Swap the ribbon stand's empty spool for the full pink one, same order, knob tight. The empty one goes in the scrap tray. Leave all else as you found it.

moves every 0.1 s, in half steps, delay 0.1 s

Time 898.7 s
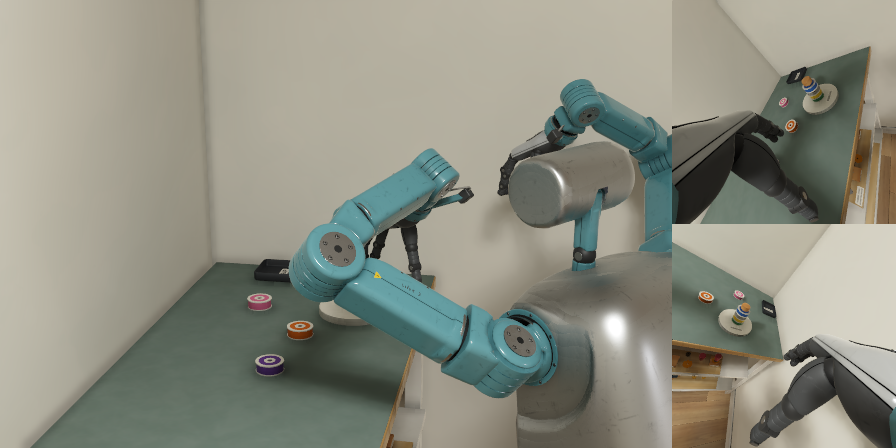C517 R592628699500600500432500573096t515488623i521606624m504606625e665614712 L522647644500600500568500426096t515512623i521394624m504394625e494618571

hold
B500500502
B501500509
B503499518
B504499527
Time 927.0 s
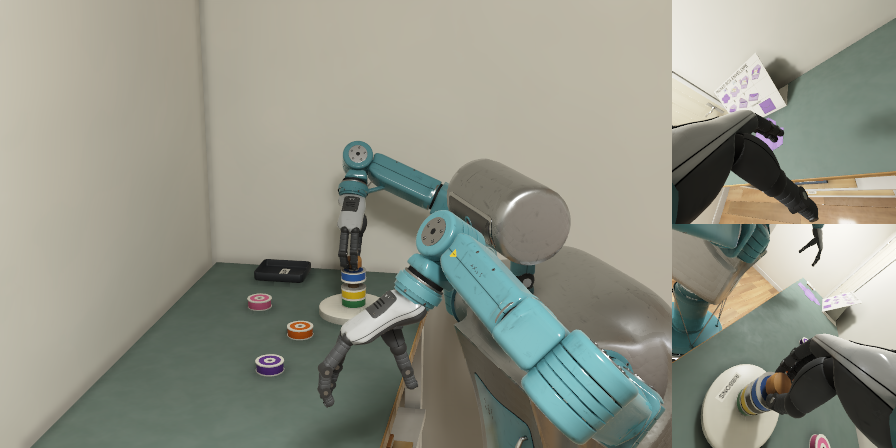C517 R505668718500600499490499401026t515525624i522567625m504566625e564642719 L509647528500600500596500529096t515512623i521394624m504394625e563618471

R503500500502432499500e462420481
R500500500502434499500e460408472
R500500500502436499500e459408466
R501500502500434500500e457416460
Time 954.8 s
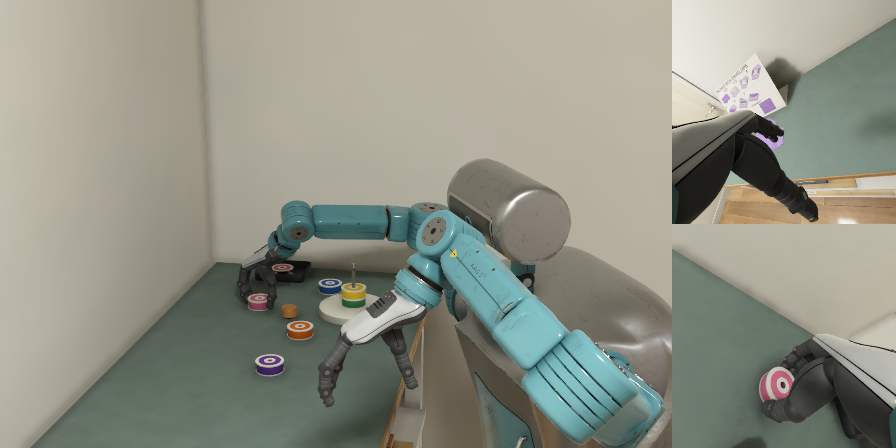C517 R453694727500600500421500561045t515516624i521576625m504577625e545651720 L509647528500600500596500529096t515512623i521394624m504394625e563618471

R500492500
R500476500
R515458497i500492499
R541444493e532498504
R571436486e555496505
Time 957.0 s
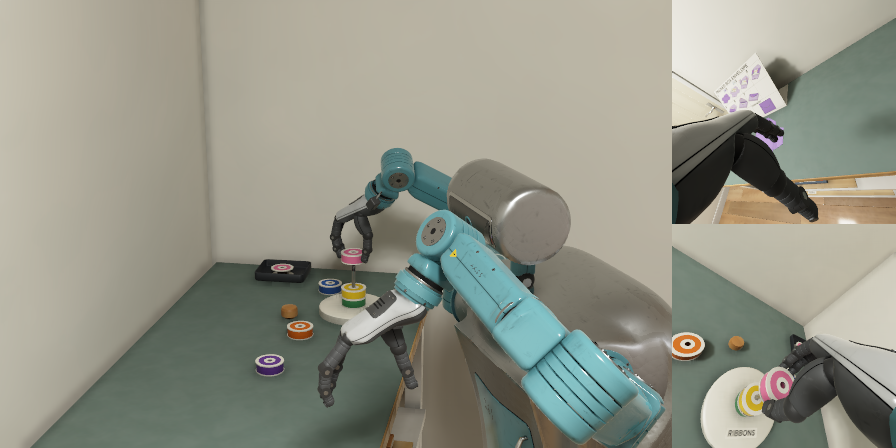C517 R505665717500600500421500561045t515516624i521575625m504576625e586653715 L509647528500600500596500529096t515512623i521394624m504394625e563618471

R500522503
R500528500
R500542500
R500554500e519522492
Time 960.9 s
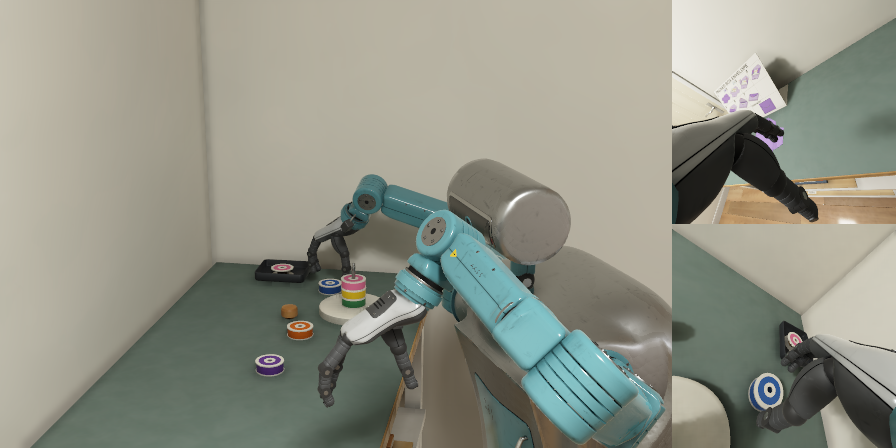C517 R492686750500600500421500561069t515505624i521589625m504589625e579658718 L509647528500600500596500529096t515512623i521394624m504394625e563618471

R497524500t500505500i500495500m500495500
R500528500t500505500i500495500m500495500
R500526500t500505500i500495500m500495500
R500520500t500504500i500495500m500495500
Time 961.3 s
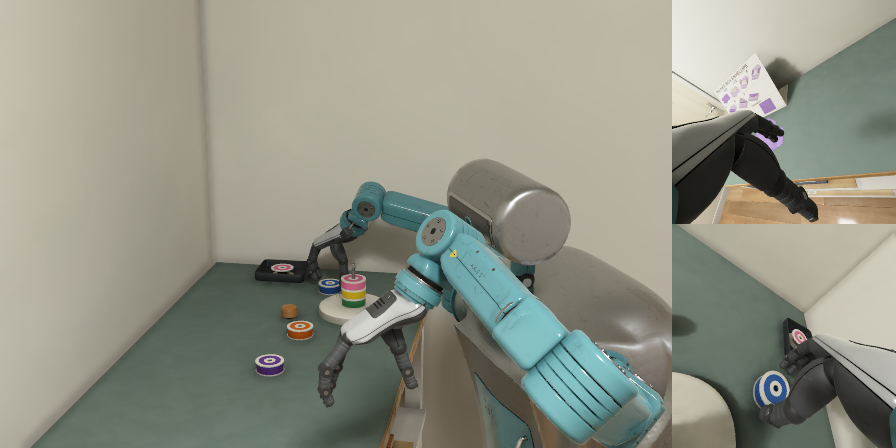C517 R492691750500600500421500561057t515511624i521583625m504583625e580658717 L509647528500600500596500529096t515512623i521394624m504394625e563618471

R500514500t500504500i500495500m500495500
R500508500t500504500i500495500m500495500
R500504500t500504500i500495500m500495500
Rt500499500i500495500m501500500
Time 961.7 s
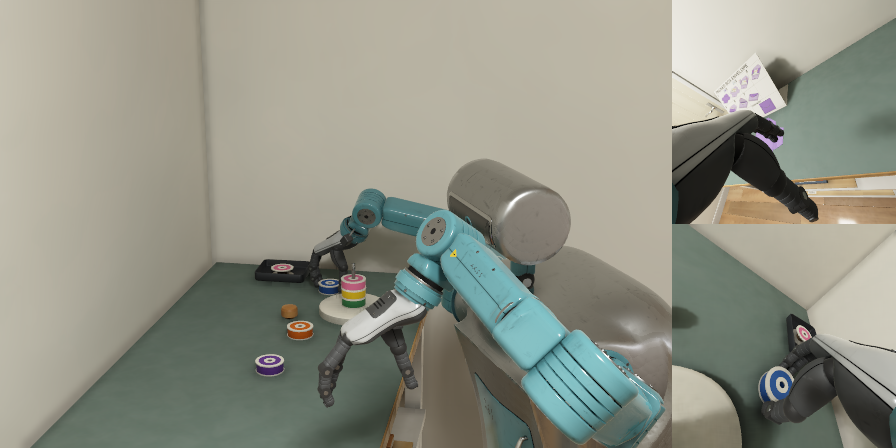C517 R491694750500600500421500562048t515514624i521577625m504578625e580659717 L509647528500600500596500529096t515512623i521394624m504394625e563618471

Rt500501500i500499500m500499500
Rt500507499i500497499m500498499
Rt501514498i500495499m500496499
Rt501515498i500493499m500496499
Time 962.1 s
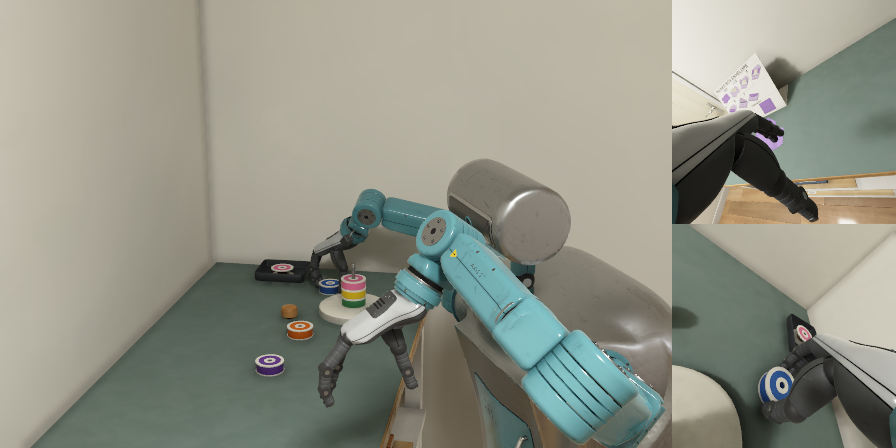C517 R492694750500600500421500562046t515516624i521576625m504577625e580659717 L509647528500600500596500529096t515512623i521394624m504394625e563618471

Ri500492499m500495499
Ri499491499m500494499
R500490500
R500472500
R504450485e500494500
R515430462e506490498
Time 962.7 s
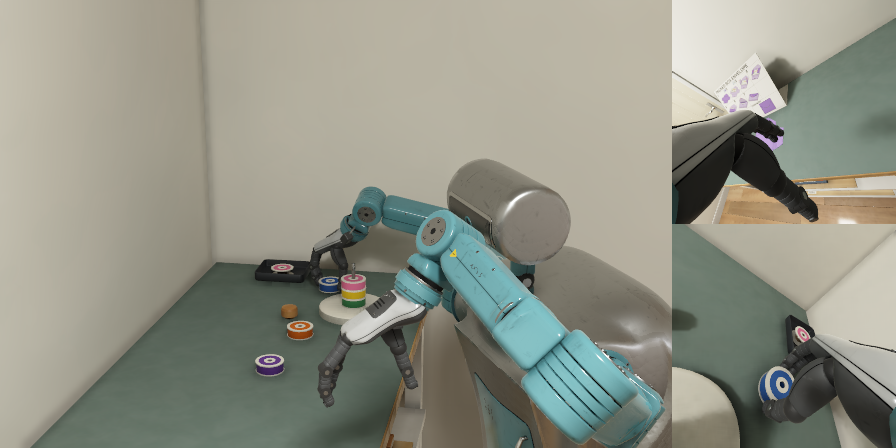C517 R492690750500600500421500562045t515516624i521575625m504577625e580658717 L509647528500600500596500529096t515512623i521394624m504394625e563618471

R525414438e514484495
R532406421e514478495
R535404414e509476496
R535404411e502474499
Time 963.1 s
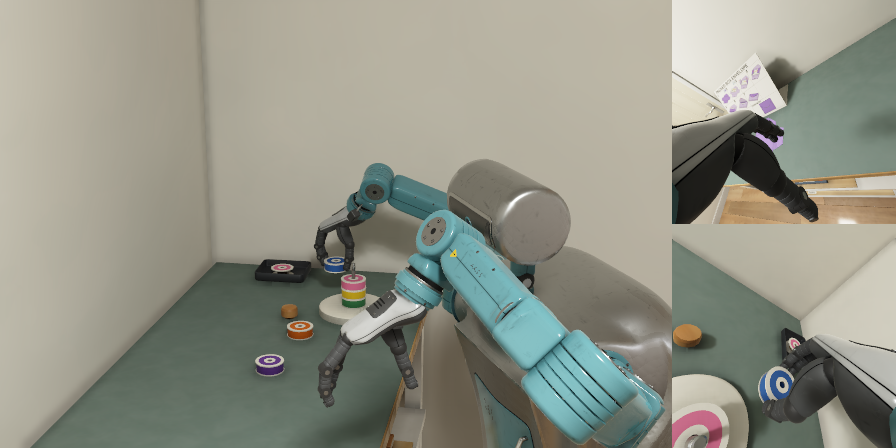C517 R497672736500600500421500562045t515516624i521575625m504577625e582654716 L509647528500600500596500529096t515512623i521394624m504394625e563618471

R535420414e497476500
R532448421e499480498
R523488442e508496497
R511528470e514512495
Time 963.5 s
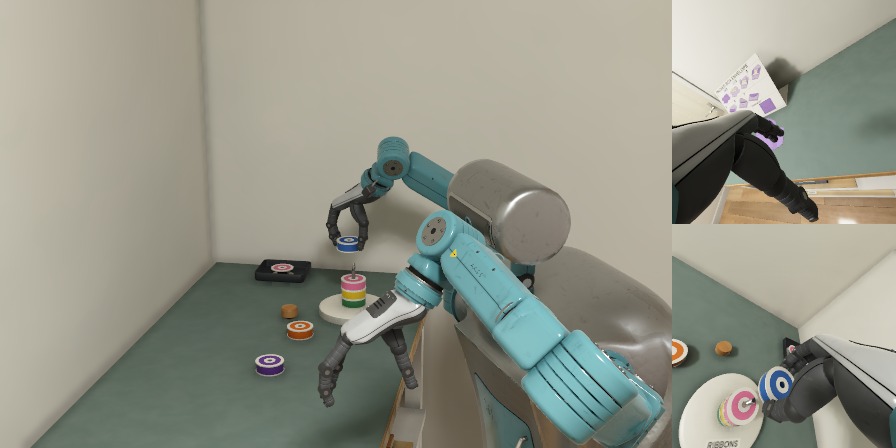C517 R504658720500600501421500561045t515516624i521575625m504577625e583651716 L509647528500600500596500529096t515512623i521394624m504394625e563618471

R503540493
R500526500
R500510500
hold
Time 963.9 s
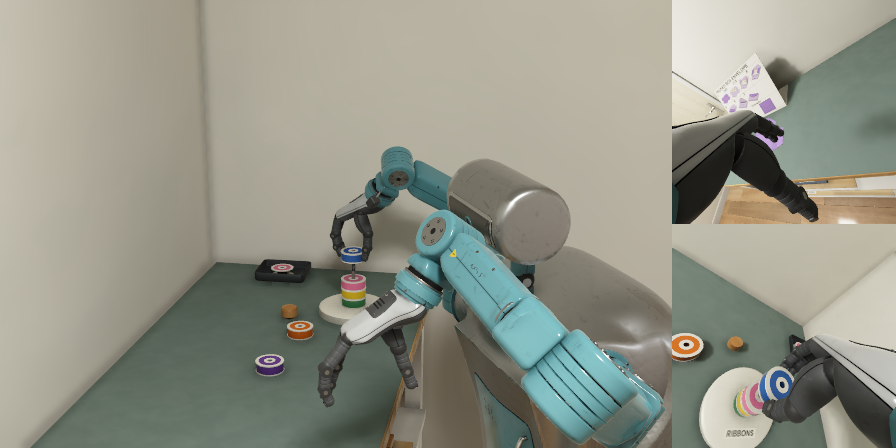C517 R505664718500600500421500562045t515516624i521575625m504577625e586653715 L509647528500600500596500529096t515512623i521394624m504394625e563618471

hold
hold
R498504501
R500510503
R500514503
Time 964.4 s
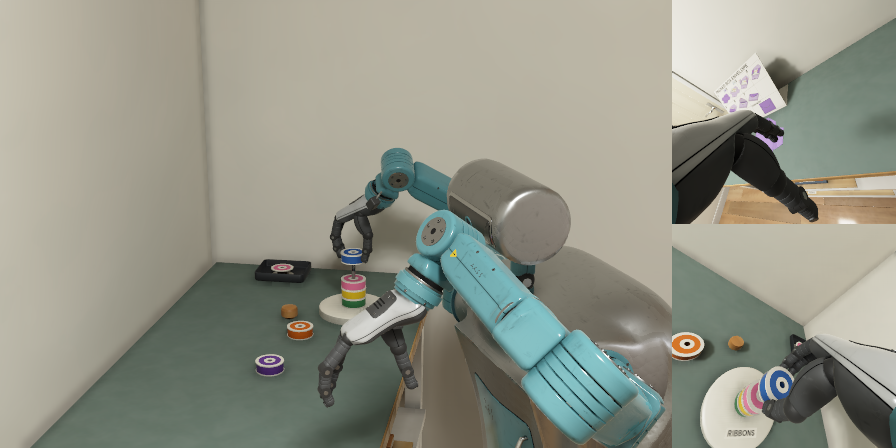C517 R504665718500600500421500561045t515516624i521575625m504577625e586653715 L509647528500600500596500529096t515512623i521394624m504394625e563618471

R500518500t499514498i500492499
R500528500
R500536500
R500534500
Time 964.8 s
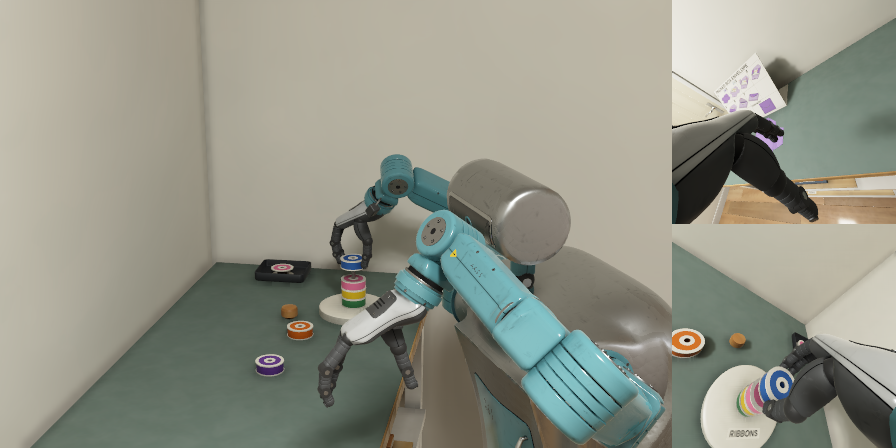C517 R504670718500600500421500562045t514516624i521575625m504577625e588655714 L509647528500600500596500529096t515512623i521394624m504394625e563618471

R500528500
R500516500
R500506500
Rt502513499
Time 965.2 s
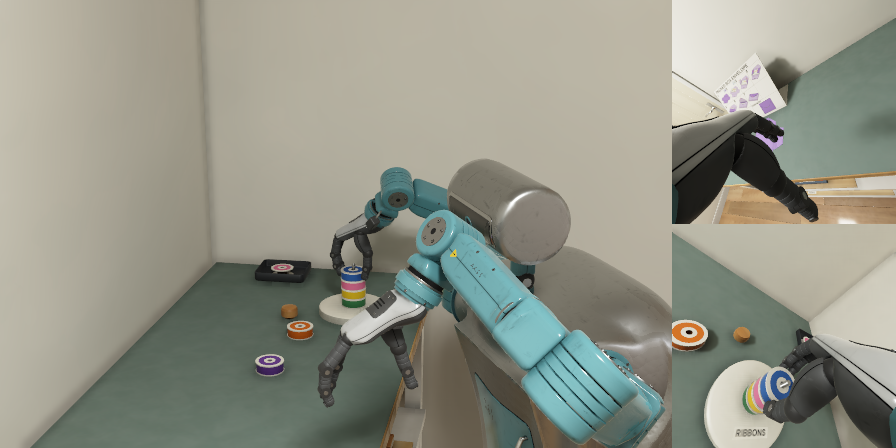C517 R504675718500600500421500561045t514516624i521575625m504577625e590656713 L509647528500600500596500529096t515512623i521394624m504394625e563618471

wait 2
R500500500t501507499i500496499m500497499
Rt499500500i499500500m500500501
Rt500499500i500501500m500501500
Rt500499500i500502500m500502500
Rt500498500i500502500m500502500
R500496500t500497500i500503500m500503500
R500482500t500494500i500507500m500506500
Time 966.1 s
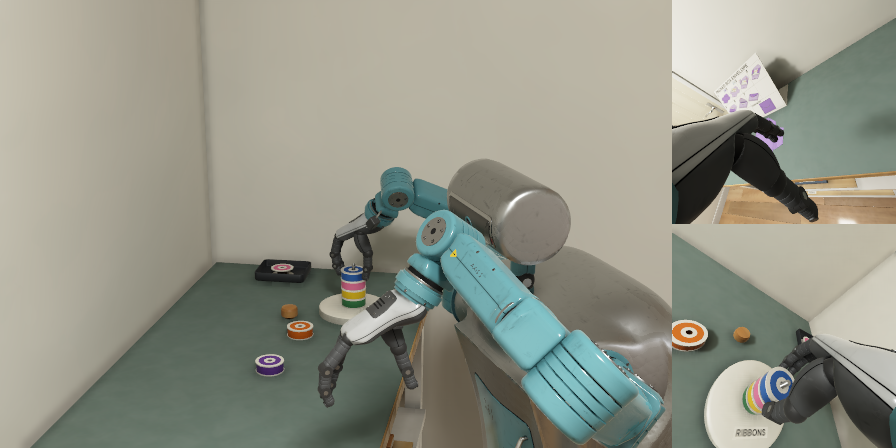C517 R505675718500600500421500561050t514513624i521578625m504579626e590656713 L509647528500600500596500529096t515512623i521394624m504394625e563618471

R500462500t501496500e483492507
R498438501t501498500e472482512
R494424499500498500500m500501500e463472514
R479438495500482500500e459478514
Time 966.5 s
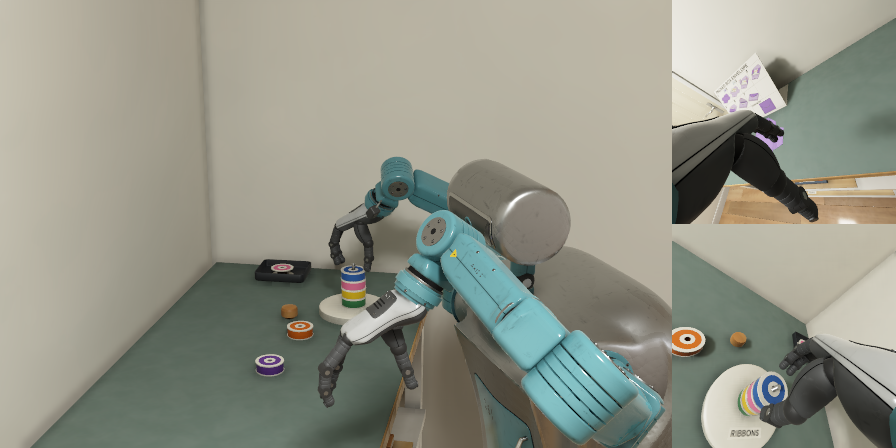C517 R504665718500600500421500561060t515509624i521584625m504584625e584652716 L509647528500600500596500529096t515512623i521394624m504394625e563618471

R463468492500462500500e459496514
R449508490500446500500e462514512
R442540487500436500500
R436556486500432500500
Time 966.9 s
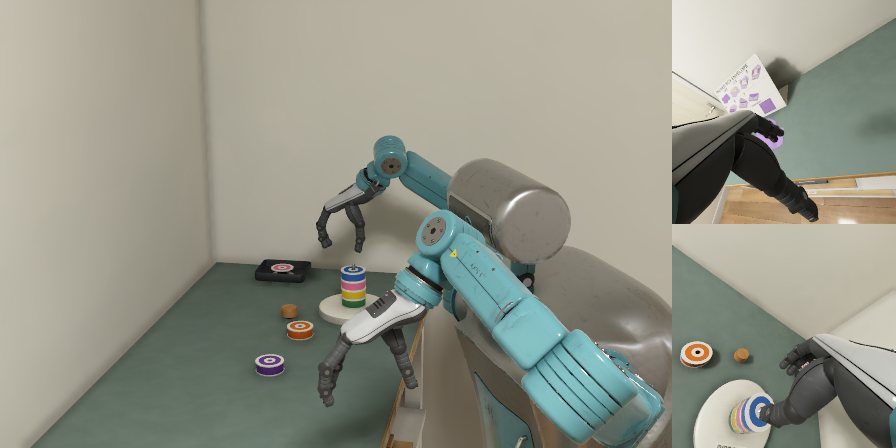C517 R496661716501600500407501536060t515509624i521584625m504585625e577654718 L509647528500600500596500529096t515512623i521394624m504394625e563619471

R435560487500432500500
R435562487501432502500
R435560487500432503500
R438556488498436501500
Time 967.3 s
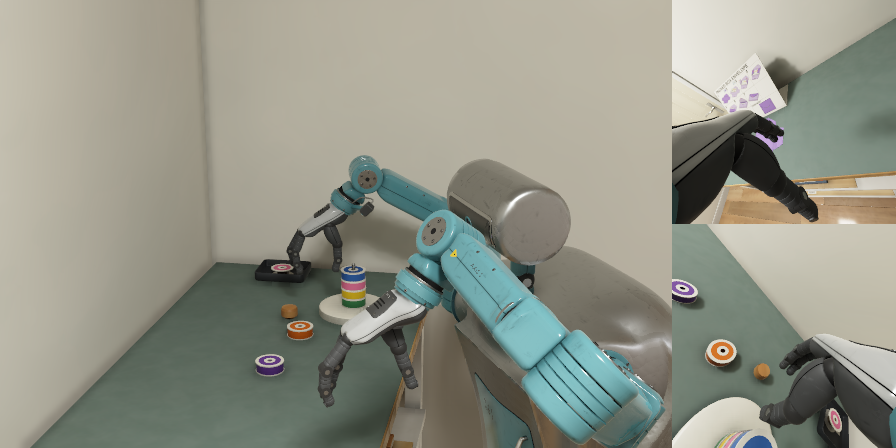C517 R483674713501600500401501487060t515509624i521584625m504585626e568658720 L509647528500600500596500529096t515512623i521394624m504394625e563618471

R446552489500444500500
R459540490501456502500
R471526494501468502500
R483514497501482502500
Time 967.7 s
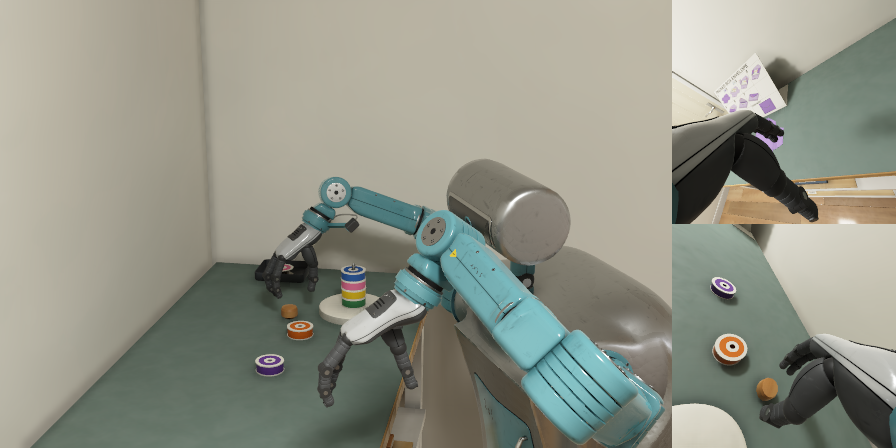C517 R472683711500600500412500452060t515509624i521584625m504585626e558658721 L509647528500600500596500529096t515512623i521394624m504394625e563618471

hold
R500502500
R500500500500500500500
R500500500
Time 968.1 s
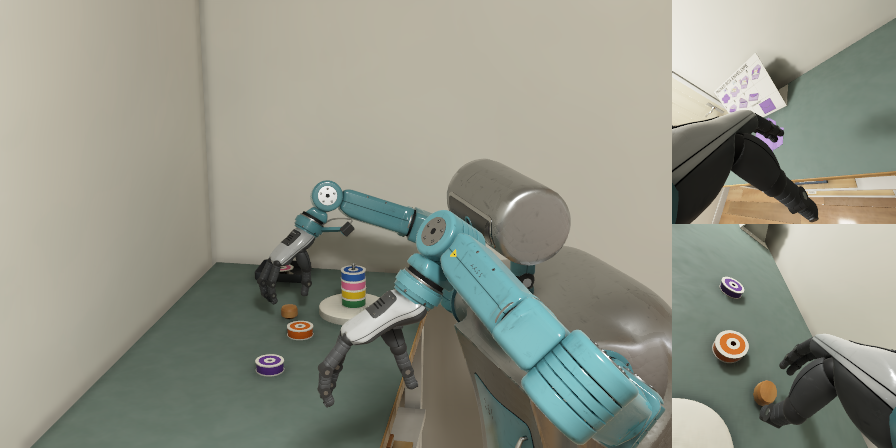C517 R471684711500600500415500447060t515509624i521584625m504585626e557658721 L509647528500600500596500529096t515512623i521394624m504394625e563618471

hold
hold
R500506500t500505500i500495500m500495500
R500512500e500508500
R500520500t500505500i500495500m500495500
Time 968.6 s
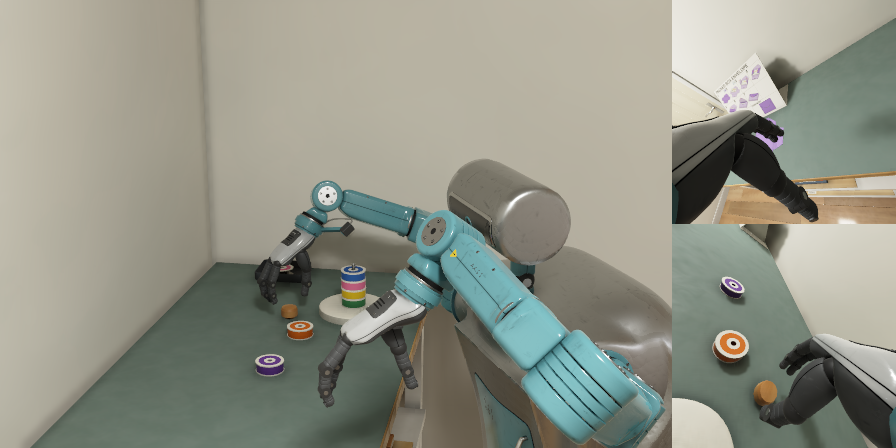C517 R471685711500600500415500447056t515511624i521582625m504582626e557658721 L509647528500600500596500529096t515512623i521394624m504394625e563618471

R500526500t500504500i500495500m500495500
R500530500t500504500i500495500m500495500
R500528500t500504500i500495500m500494500
R500522500t500504500i500495500m500495500
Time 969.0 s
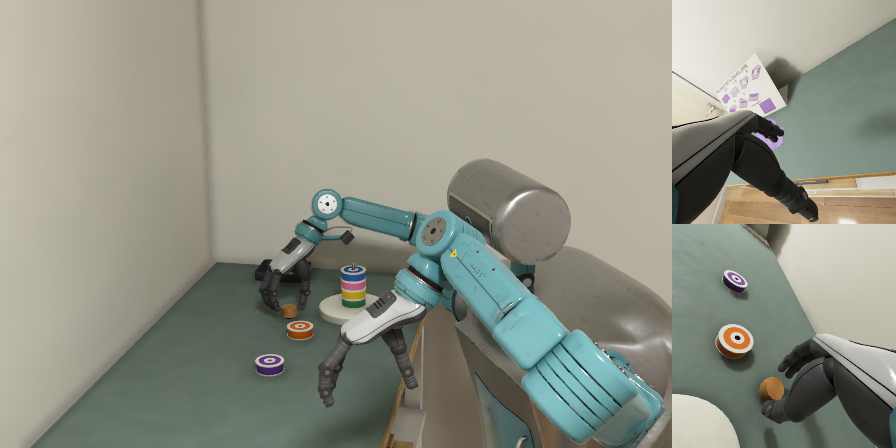C517 R471691711500600500415500447045t515516624i521576625m504576626e558659721 L509647528500600500596500529096t515512623i521394624m504394625e563618471

R500514500t500504500i500495500m500494500
R500508500t500504500i500495500m500494500
R500504500t500504500i500495500m500494500
Rt500504500i500495500m500494500
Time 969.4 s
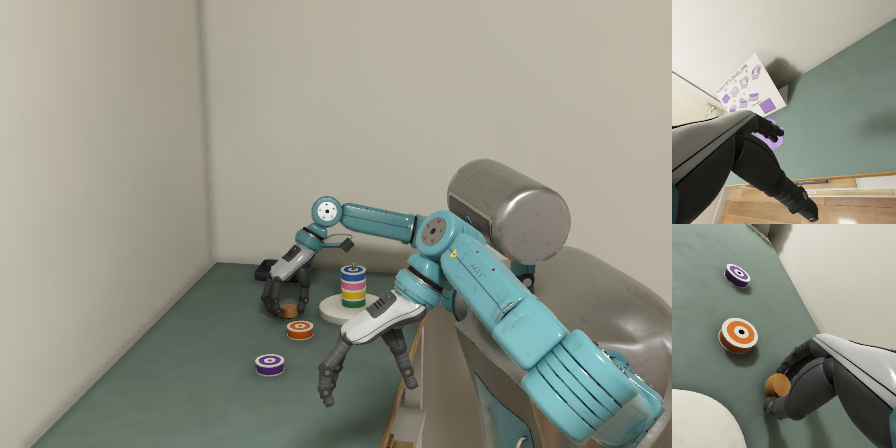C517 R471693711500600500415500447034t515520624i521570625m504569626e559659721 L509647528500600500596500529096t515512623i521394624m504394625e563618471

Rt500505500i500495500m500494500
Rt500500499i500495500m500499500
Rt500505499i500497499m500499499
Rt501511498i500495498m500497498
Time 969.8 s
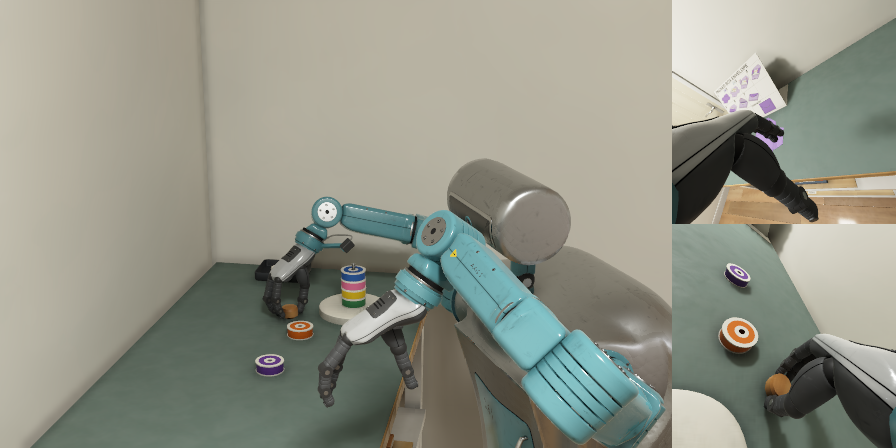C517 R471693711500600500415500447030t515521625i521566626m504565626e559659721 L509647528500600500596500529096t515512623i521394624m504394625e563618471

Rt501516497i500494498m500496498
Rt501512498
R500490500t501512498m501495499
R502472499i499493498
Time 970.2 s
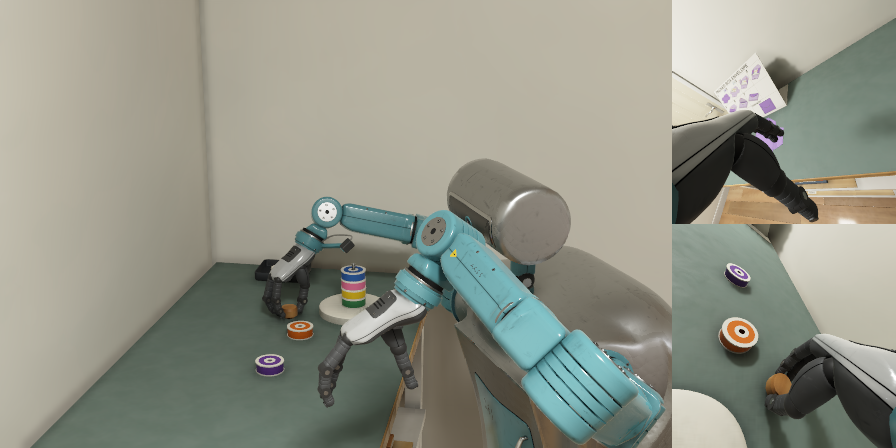C517 R471693711500600500415500447027t515523624i521566625m504566625e559659721 L509647528500600500596500529096t515512623i521394624m504394625e563618471

R510458500500486500500
R523452505500460500500
R539450509502432499500
R551448510500412497500t500514497i500492498m500495498
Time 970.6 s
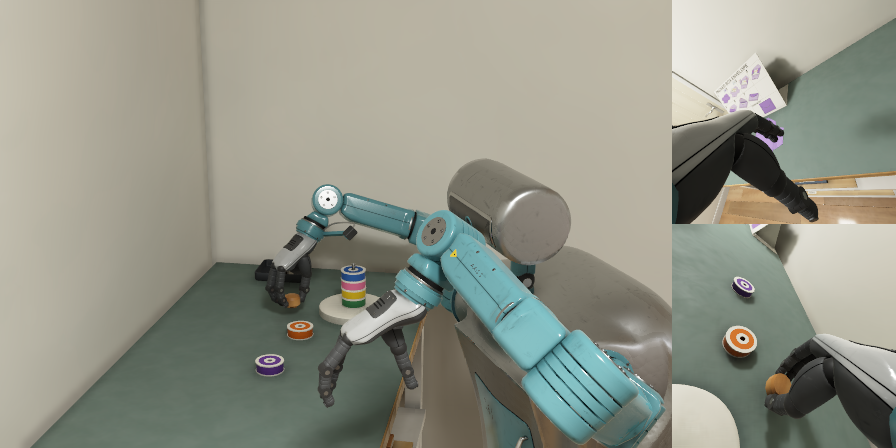C517 R474685711500600500426500433027t516523624i521566625m504565626e555658721 L509647528500600500596500529096t515512623i521394624m504394625e563618471

R556448510499406498500e443496496
R553454509499410498500e444494493
R543464509502428499500e464480494
R528476505502452499500e488462496
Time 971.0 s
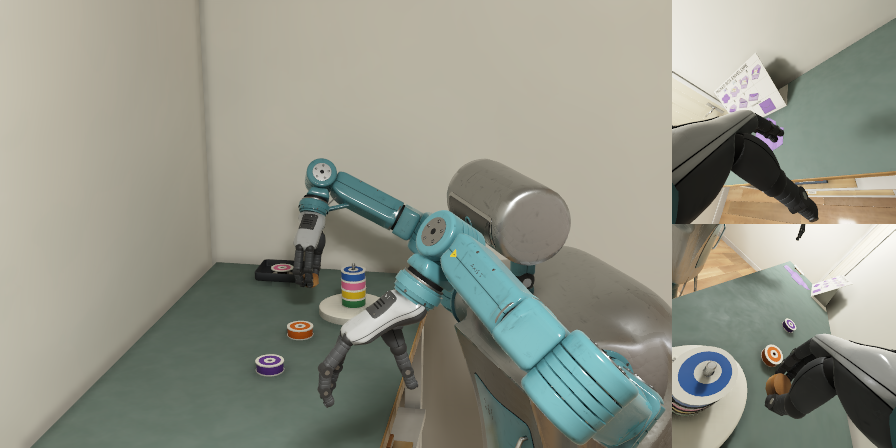C517 R485675714500600500481500402027t515523624i521566625m504565626e545656720 L509647528500600500596500529096t515512623i521394624m504394625e563619471

R518484504500470497500e500454497
R515488504500474497500e507448495
R515488504500474500500e508444494
R517486503500472500500e507436490
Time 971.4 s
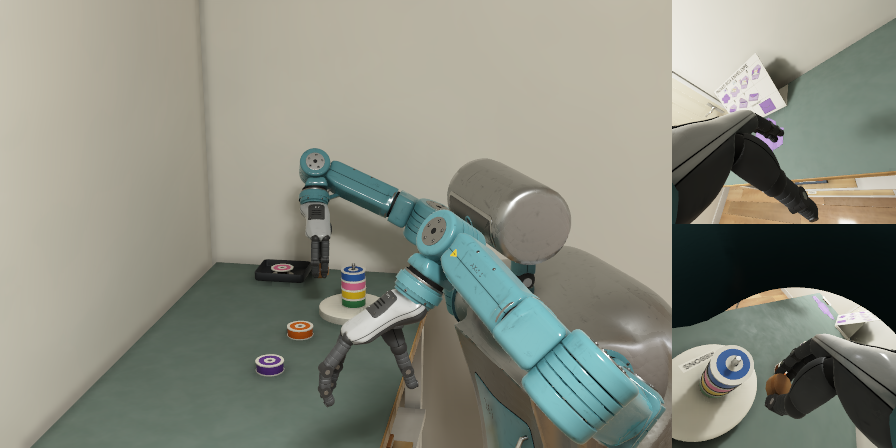C517 R489671715500600500505500400027t515523624i521566625m504565626e546645719 L509647528500600500596500529096t515512623i521394624m504394625e563619471

R521482505502466499500e506426484
R523480505502460499500e503416476
R529476506500452500500e496396463
R533472506500444500500e487378443
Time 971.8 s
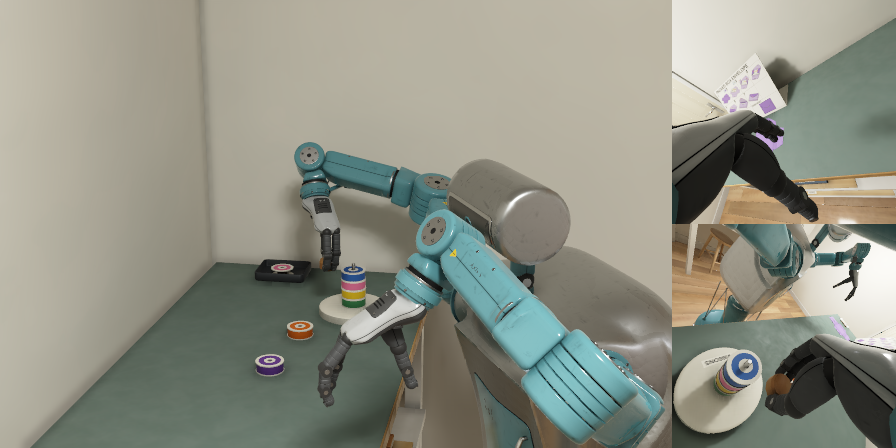C517 R493667716500600501530501405027t515523624i521566625m504565626e547627714 L509647528500600500596500529096t515512623i521394624m504394625e563618471

R536468506502438499500e476374424
R538466505502428499500t502514497m500494498e468388413
R542466507500418500500e477410419
R536486506499430498500e499452454
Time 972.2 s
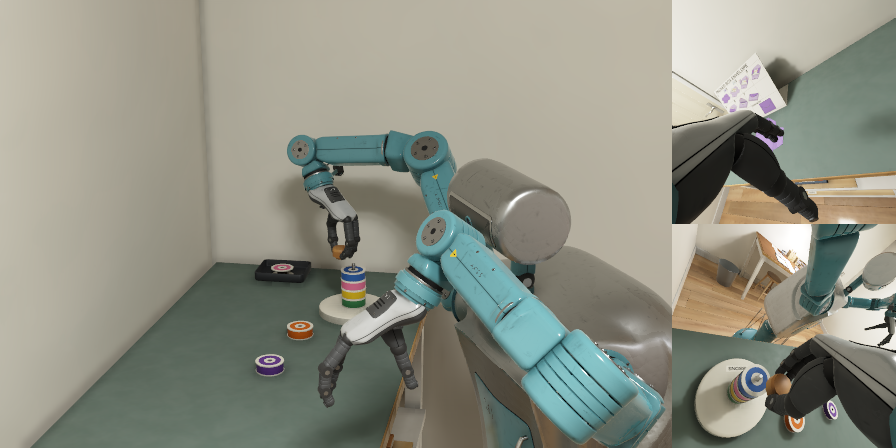C517 R501660717500600501571501429027t515523624i521566625m504565626e542604698 L509647528500600500596500529096t515512623i521394624m504394625e563618471

R525518504499462498500e517494500
R511536505e519518523
R502526503e512520521
Re508512511
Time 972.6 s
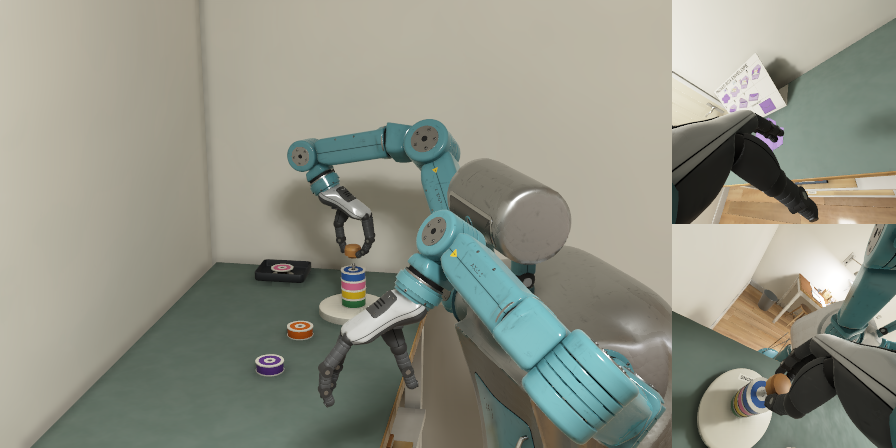C517 R506663718500600501586500448027t516523624i521566625m504565626e545605700 L509647529500600500596500529096t515512623i521394624m504394625e563618471

hold
hold
hold
hold
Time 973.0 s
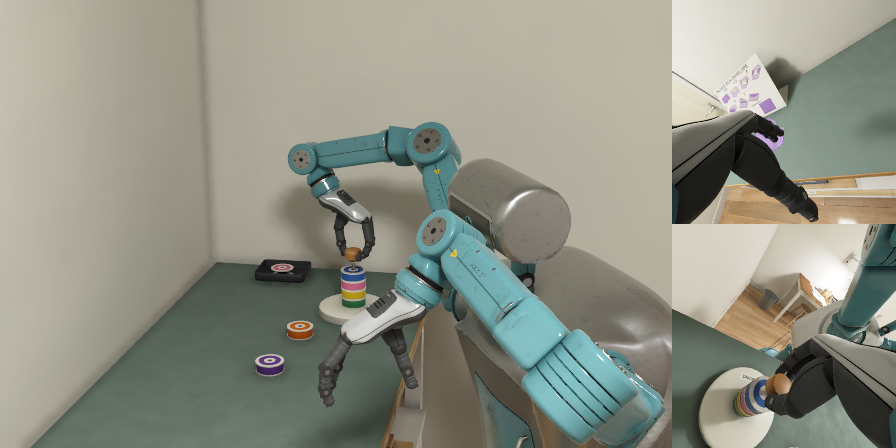C517 R505664718500600501586500448027t516523624i521566625m504565626e545606700 L509647528500600500596500529096t515512623i521394624m504394625e563618471

R501506502
R502510503e508512511
R502514503e510518517
R501516502e509518516
hold
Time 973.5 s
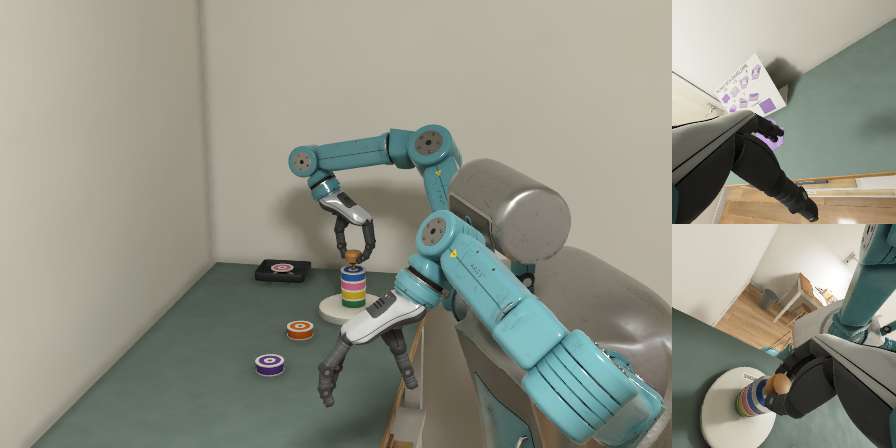C517 R506666718500600501586500448027t516523624i521566625m504565625e546609703 L509647528500600500596500529096t515512623i521394624m504394625e563618471

hold
R500500500
hold
hold
R500506500t500519495i499490497m501493497
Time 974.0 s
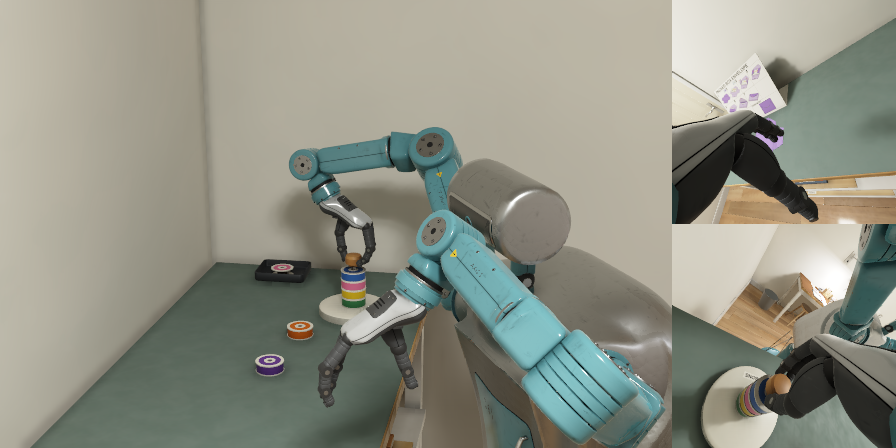C517 R506667718500600501586500448027t516523624i521565625m504565626e546609703 L509647528500600500596500529096t515512623i521394624m504394625e563618471

R500510500t500520495i499489497
R500510500t500521495i499488497m501491497
R500508500
R500506500500506500500
